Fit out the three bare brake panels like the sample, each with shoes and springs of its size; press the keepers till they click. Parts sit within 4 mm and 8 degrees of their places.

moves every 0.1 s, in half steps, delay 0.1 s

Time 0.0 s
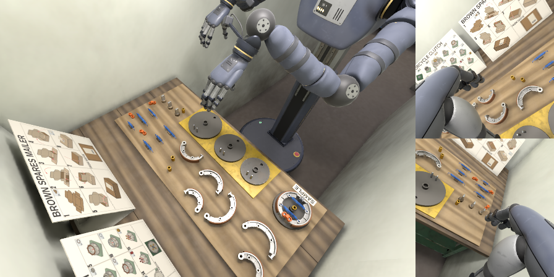C556 R513629470500600500421500439096t515488623i521606624m504606625r487607622l472604602e557620550 L512614368500600500579500561096t515512623i521394624m504394625r487393622l472396602e601602362

hold
B501500504
B504500514
B509500529
L500502494 B513501543
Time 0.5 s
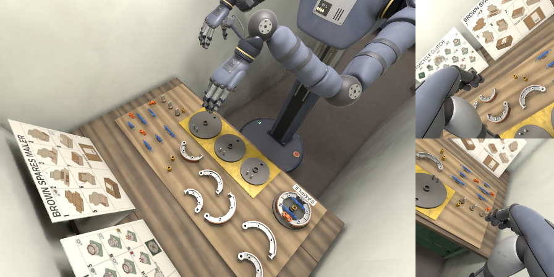C556 R513629466500600500422500437096t515488623i521606624m504606625r487607622l472604602e555620549 L514614364500600500578500563096t515512623i521394624m504394625r487393622l472396602e602602361

R499500492 B517501554
L502502493 B520501563
R500500496 L503500497 B522501569
B523502574
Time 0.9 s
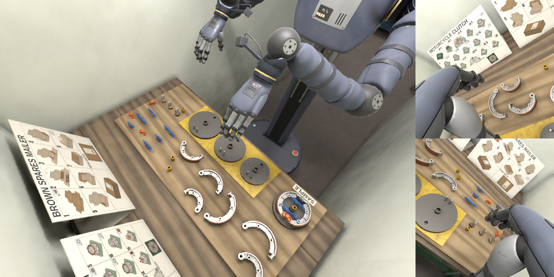C556 R508629439500600500434500425096t515488623i521606624m504606625r487607622l472604602e538620530 L526614339500600500566500575096t515512623i521394624m504394625r487393622l472396602e613602352

B523502574
B522502571
L502500499 B521501565
B518501559
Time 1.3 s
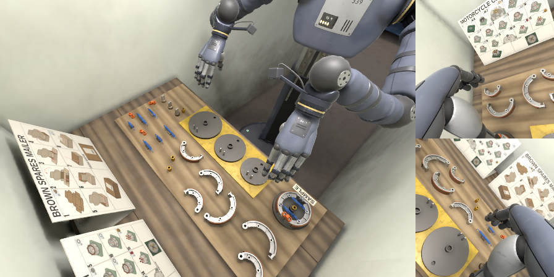C556 R510629404500600500452500412096t515488623i521606624m504606625r487607622l472604602e518620500 L550615310500600500548500588096t515512623i521394624m504394625r487393622l472396602e631602343

B515501549
L500498504 B512501538
B508501523
R500498504 L497498503
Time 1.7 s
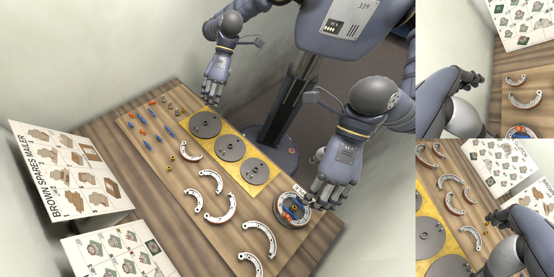C556 R515629384500600500464500407096t515488623i521606624m504606625r487607622l472604602e509620476 L567615296500600500536500593096t515512623i521394624m504394625r487393622l472396602e645602339

R498500507 L496498506 B502500494
R498500507 B505500479
R497500503 L497498503 B510500463
B514500449
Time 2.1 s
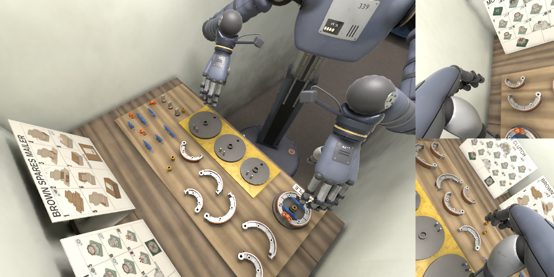C556 R512629387500600500461500408096t515488623i521606624m504606625r487607622l472604602e509620476 L562614297500600500539500592096t515512623i521394624m504394625r487393622l472396602e643602337

R497502497 L494504496 B517499438
B520499430
L497498503 B521499427
R500500504 B520499426
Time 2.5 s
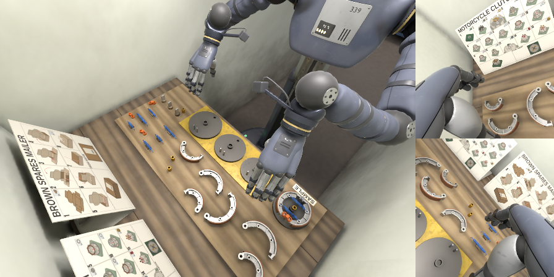C556 R500629400500600500445500416096t515488623i521606624m504606625r487607622l472604602e513620489 L531615303500600500555500584096t515512623i521394624m504394625r487393622l472396602e621602329

B519499428
B518499434
B516499444
B512499456
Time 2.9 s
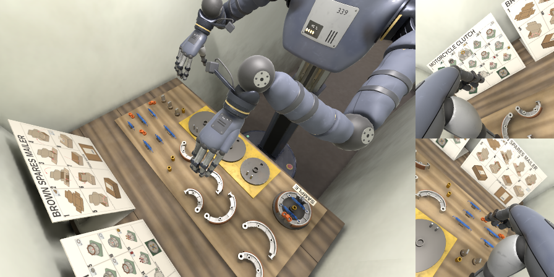C556 R490629419500600500429500429096t515488623i521606624m504606625r487607622l472604602e521620503 L501614318500600500571500571096t515512623i521394624m504394625r487393622l472396602e593602324

R501498497 B508500471
L506498500 B504500487
R504498499 L507498497
hold
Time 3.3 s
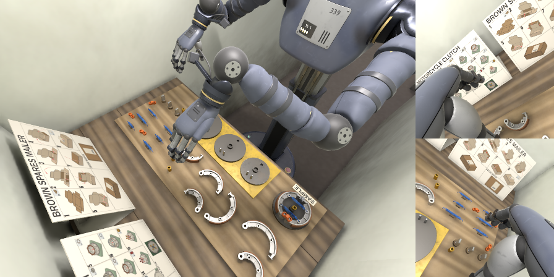C556 R487629427500600500424500435096t515488623i521606624m504606625r487607622l472604602e526620509 L491614325501600500576500565096t515512623i521394624m504394625r487393622l472396602e580602324

hold
hold
hold
R500500500
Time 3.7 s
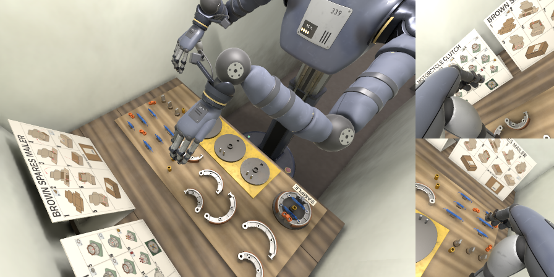C556 R487629426500600500424500435096t515488623i521606624m504606625r487607622l472604602e526620509 L492614324500600500576500565096t515512623i521394624m504394625r487393622l472396602e581602324

hold
hold
hold
hold
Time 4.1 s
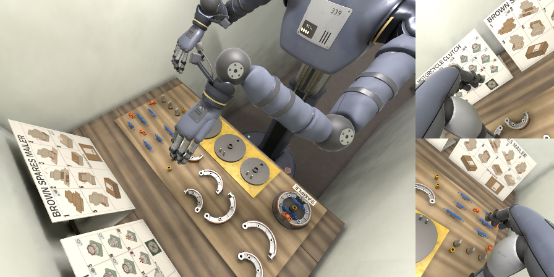C556 R487629426500600500424500435096t515488623i521606624m504606625r487607622l472604602e525620509 L492614324500600500576500566096t515512623i521394624m504394625r487393622l472396602e581602324

R500508500e500508500 L500508500e500508500
R500522500e500522500 L500522500e500522500
R500538500e503536501 L500538500e500538500
R500548500e505544502 L500548500e503544501
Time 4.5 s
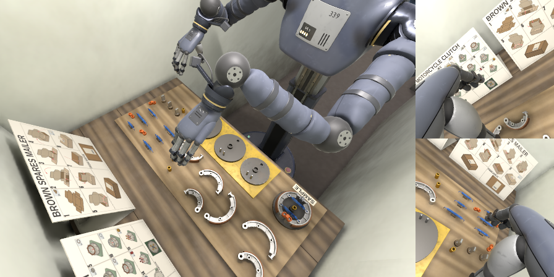C556 R487632426500600500424500435096t515488623i521606624m504606625r487607622l472604602e526622509 L492618324500600500576500566096t515512623i521394624m504394625r487393622l472396602e581604324

R500550500e505544502 L500550500e503546501
R500542500e500542500 L500542500e500542500
R500528500e490538497 L502528499e497536499
hold
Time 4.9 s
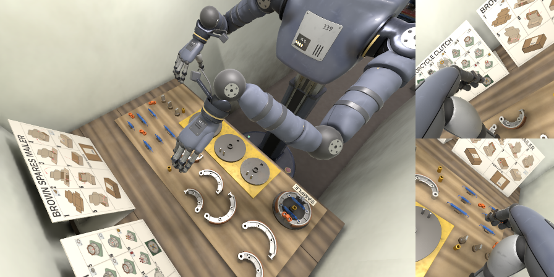C556 R487642426500600500424500435096t515488623i521606624m504606625r487607622l472604602e526632509 L492628324500600500576500566096t515512623i521394624m504394625r487393622l472396602e581614324

L500500500
hold
R503502501
hold
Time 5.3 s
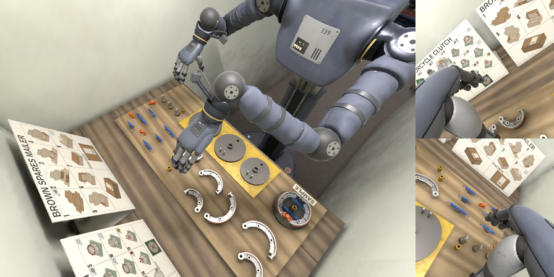C556 R487643426500600500424500435096t515488623i521606624m504606625r487607622l472604602e525634509 L492628324500600500576500566096t515512623i521394624m504394625r487393622l472396602e581616324

L500502500
Ri499500500m500491500r500498500
Ri497500500m500470494r500475500l501490505
Ri495500500m501447474r501445484l504460505
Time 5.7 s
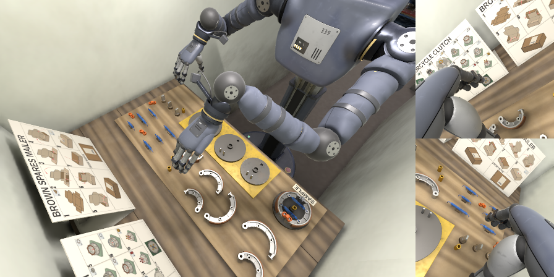C556 R487643426500600500424500435096t515488623i521606624m504601625r487605622l472604602e525634509 L492628324500600500576500566096t515512623i521394624m504394625r487393622l472396602e581616324

Ri495500500m502448453r502440459l507438484
Rm502469456r503460446l506447457
Rm501490474r501486461l503474455
Rr501499483l500497472
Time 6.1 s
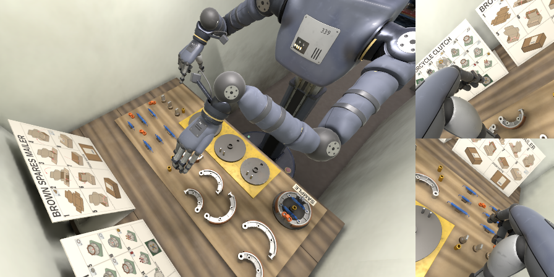C556 R487643426500600500424500435072t515488623i515605624m506544579r490540576l479538578e525634509 L492628324500600500576500566096t515512623i521394624m504394625r487393622l472396602e581616324

Rm500499498r500500495l500500493
Rm500500499l501500498
Rl501500498
hold
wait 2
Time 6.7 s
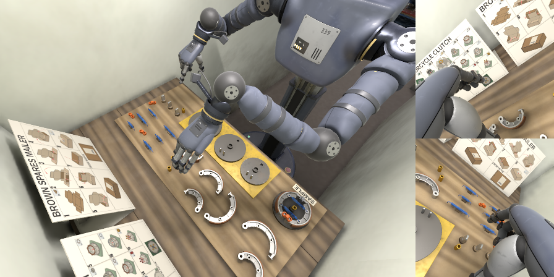C556 R487643426500600500424500435072t515488623i515605624m506544574r490540566l479539560e525634509 L492628324500600500576500566096t515512623i521394624m504394625r487393622l472396602e581616324

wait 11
R481506507t500503501i500492502 L510506494498510501500t500497501i500503501m500503500r500503500l500502501e518498480
R461512515t500511502i500483502 L521512487498520501500t500489501i500511501m500512500r500512500l500509504e538498461
R440518523t500511501i500484501 L534520478496532501500t500488501i500511501m500512500r500512500e558508456
R424524530t500512500i500489500 L543526472497542503500t500487500i500512500m500512500r500512500
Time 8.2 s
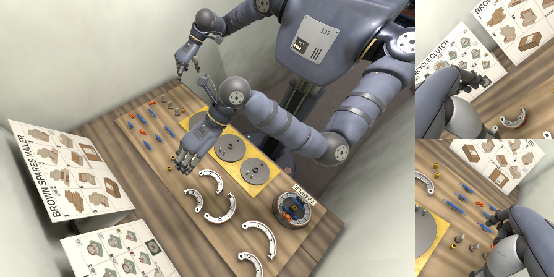C556 R482645428500600500424500435059t515494625i515593626m506544574r490540566l479539560e526634510 L494630322500600499582501558089t515505625i521402626m504401625r488401622l472401605e585616320

R411528537t500510500i500490500 L550530468497548503500t500489500i500511500m500512500r500512500l501506503
R406530539t500511500i500488500 L553532466495550504500t500488500i500511500m500512500r500512500l501513503
R406538539t500513500i500489500 L553532466495552504500t500486500i500511500m500512500r500512500l501517503
R411548535t500511500i500488500 L551532465497552503500t500488500i500511500m500512500r500511500l500514501
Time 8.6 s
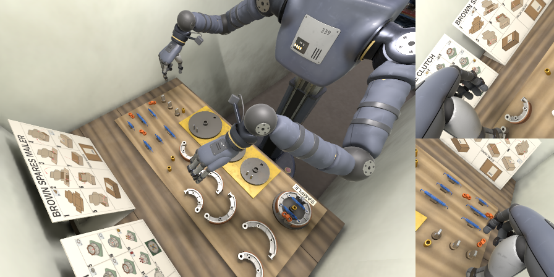C556 R462651436501600500425500434039t515508625i515579626m506544574r490540566l479539560e526632511 L505637315496600496597505525060t515491625i521416626m504416625r488415622l473413609e601620311

R424564530t500510500i500495500 L551534465498552505500t500494500i500503500m500502500r500505500l500504500
R439576526501498502500t500509500i500494500 L553534464498552505500t502477495i500513498m500507498r500505500l500502500
R460582518t500498500 L555534465498552505500t500498500i500503500m500502500r500502500l500501500
R478580509t501512498i502482496m500500499r500501499l500500498 L553532464498552505500t501482496i500512498m500508499
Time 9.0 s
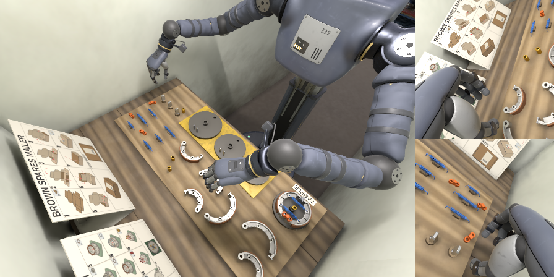C556 R447665443500600500425500434023t515520625i515571626m506544574r490540566l479539560e524632510 L516644307491600496599508486032t516473623i521427625m504424624r488424622l473422609e618622306

R491564504t500503500i500499500m501500500r500501500l500500499 L553532464498552505500t499510502i500497501m500500501
R498546501t500505500m500500501 L553532464500552506500
R502524499m500500501r500500501 L553532464500552506500i500494501
R502508499i499503500 L553532464500552506500
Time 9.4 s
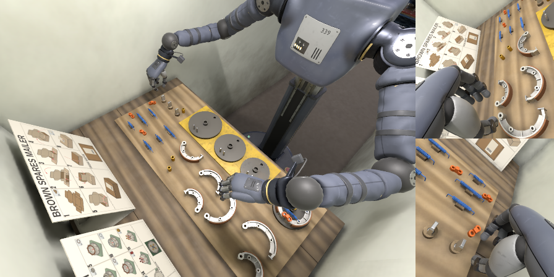C556 R445678444500600500425500434017t515524624i516568625m506544574r490541566l479539559e526636508 L527651299485599500586513450036t515478624i521427626m504426625r488425622l473423609e627622304

L551532465500552506500
L551532465502552506500
L551532465502552506500
L549532466502552506500
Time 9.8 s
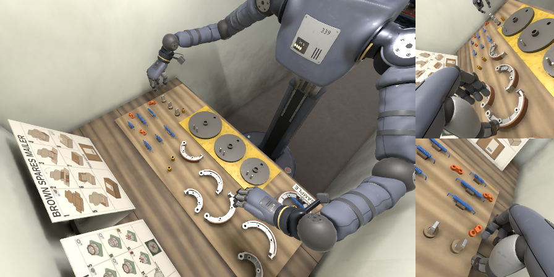C556 R445678444500600500425500434017t515524625i515569625m506544575r490540566l479539559e526636507 L538658292482598508560517422040t515481624i521426626m504426625r488425622l473423609e627621303

L544528470501548504500
L538524472501540504500
R500500500 L531520479501532502500
L522514485500524500500
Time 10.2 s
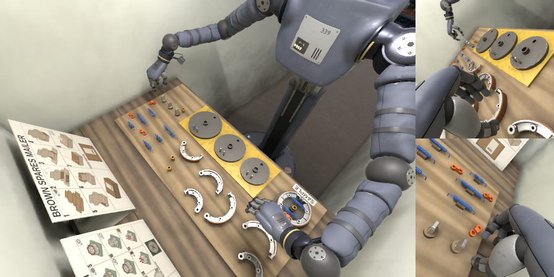C556 R445678444500600500425500434017t515524625i515569625m506544575r490540566l479539559e526636507 L547663286482597516531521407040t515481624i521426626m504426625r488425622l473423609e620618303

L512506491500512500500
hold
hold
hold
R505510491
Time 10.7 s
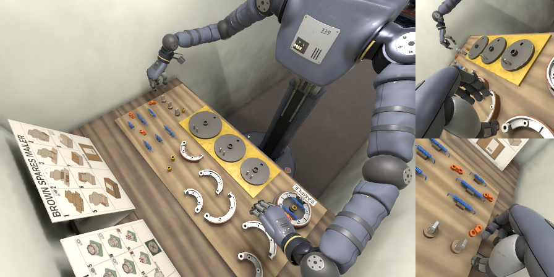C556 R445678444500600500425500434017t515524625i515569625m506544575r490540566l479539559e526636507 L549665284483597517523521405040t515481624i521426626m504426625r488425622l473423609e617616303

R510522483
R510526483
R507524486500502500500
R507524491
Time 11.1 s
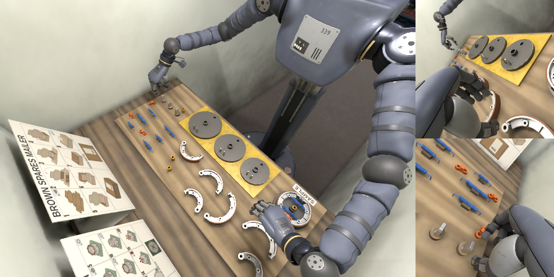C556 R447682441500600500425500434017t515524625i515569625m506544575r490540566l479539559e527638506 L549665284483597517524521405040t515481624i521426626m504426625r488425622l473423609e617616303

R506524493
R503522497
R500516500
R500508500
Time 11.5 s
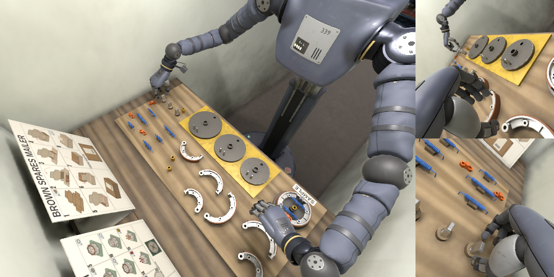C556 R448687440500600500424500434017t515524625i515569625m506544575r490540566l479539559e528640504 L549665284483597517524521405040t515481624i521426626m504426625r488425622l473423609e617616303

hold
hold
hold
Rt500506500i500496500
hold
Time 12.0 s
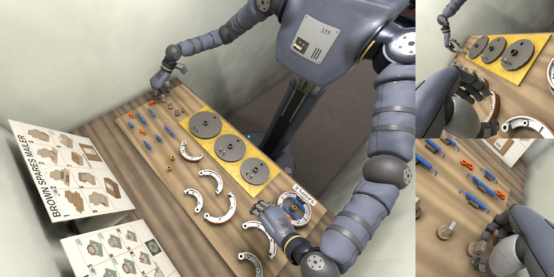C556 R448688440500600500424500434017t515524625i515569625m506544575r490540566l479539559e529640504 L549665284483597517524521405040t515481624i521426626m504426625r488425622l473423609e617616303

Rt500506500i500496500
Rt499505500i500496500
Rt499504500i500496500
Rt499505500i500495500
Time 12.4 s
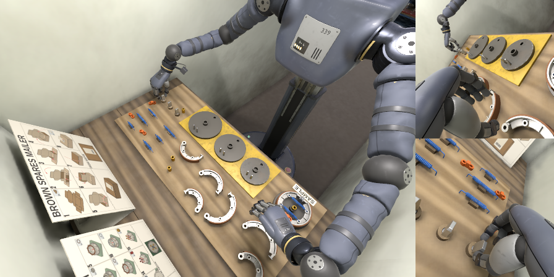C556 R448688440500600500424500434008t515531625i515564625m506544575r490540566l479539559e529640504 L549665284483597517524521405040t515481624i521426626m504426625r488425622l473423609e617616303

Rt500500499i500495500
Rt501504499i501497499m500500499
Rt501508497i501493497m500500497r500500498l500500499
Rt502514496i502490496r500500497l501500497
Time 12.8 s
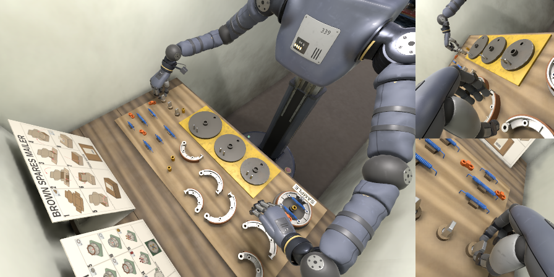C556 R448688440500600500424500434006t515531625i516561626m506544574r490540566l479539559e529640504 L549665284483597517524521405040t515481624i521426626m504426625r488425622l473423609e617616303

R500490500t501513496m500500497
R500472500m500500497r500500497
R507448497t501511497m500500497r500500497l501500497
R519430493m500500497
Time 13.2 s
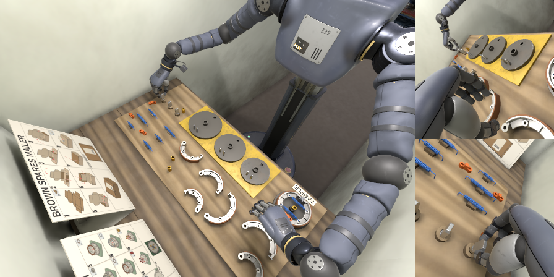C556 R448684440500600500424500435004t515533624i516561625m506544570r490540563l479539556e528640504 L549665284483597517524521405040t515481624i521426626m504426625r488425622l473423609e617616303

R541428484m500500497r500500497e507494512
R564442472m500500497r500500497l500500498
R582464463499500498500
R590480460m500500497r500501497l500501498
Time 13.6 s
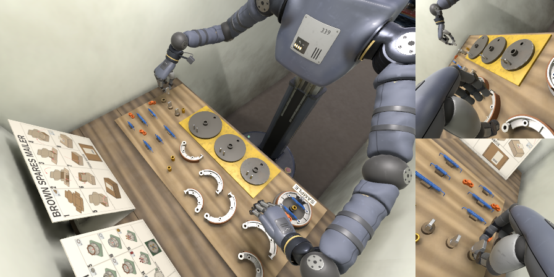C556 R458671435500600500424500435004t515533624i516561625m506544567r490540559l479539553e530638507 L549665284483597517524521405040t515481624i521426626m504426625r488425622l473423609e617616303

R592492460
R593498459
R593500459m500501498r499501499l500501499
R593500459
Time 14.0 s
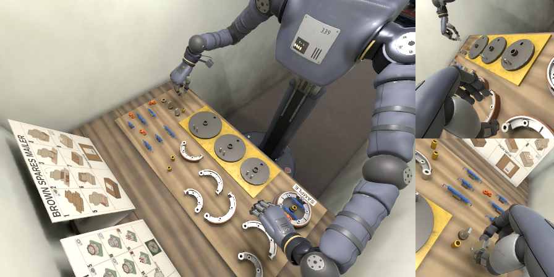C556 R478669426500600500424500435004t515533624i516561625m507544564r491541557l479540552e538642506 L549665284483597517524521405040t515481624i521426626m504426625r488425622l473423609e617616303

R593500459
R593502459r500502499l500501500
R592508461
R590516462
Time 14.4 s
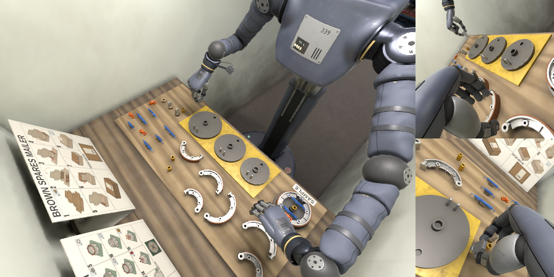C556 R498669417500600500424500435005t515533624i516561625m507545563r490542556l478541551e546648502 L549665284483597517524521405040t515481624i521426625m504426625r488425622l473423609e617616303

R579528465
R562544471
R538550483
R517546493
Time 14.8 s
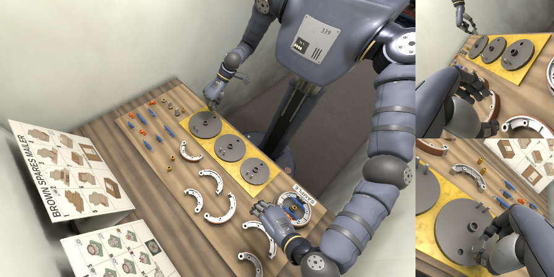C556 R513677410500600500424500435005t515533624i516561625m507545563r490543556l478542551e558652498 L549665284483597517524521405040t515481624i521426626m504426625r488425622l473423609e617616303

R504532499
R500514500
hold
hold
